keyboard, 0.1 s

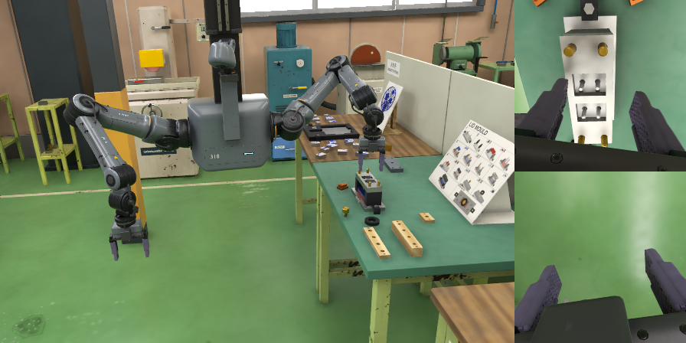R -472 792 1300, 0 100 0, -99 0 -14, 94. L 421 620 1599, 0 100 -1, 99 0 -15, 68. Base. Camera 1574, -2 36 93, 100 4 0

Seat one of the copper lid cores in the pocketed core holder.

L> d4 r3 w8 e4 x30
